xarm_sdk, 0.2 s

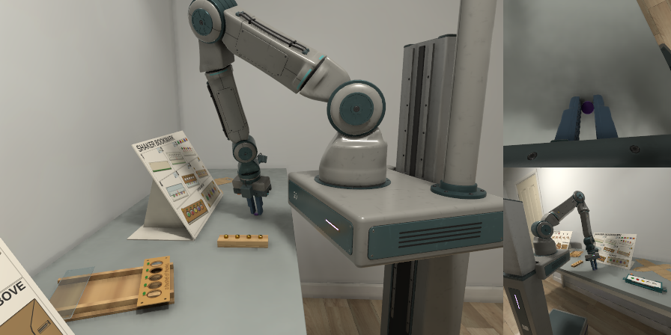R 212 -315 23, -20 -25 -95, -78 62 0, 15. Base. Camera 425 633 362, -20 -96 -20, -98 21 -3
arm.set_servo_cartesian([212.4, -314.7, 22.5, 179.9, -18.6, -128.5])
arm.set_gripper_position(116)
base.move(0.0, 0.0, 0.0)

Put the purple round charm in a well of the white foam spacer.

arm.set_servo_cartesian([206.6, -334.4, 47.5, 180.1, -18.1, -127.6])
arm.set_gripper_position(100)
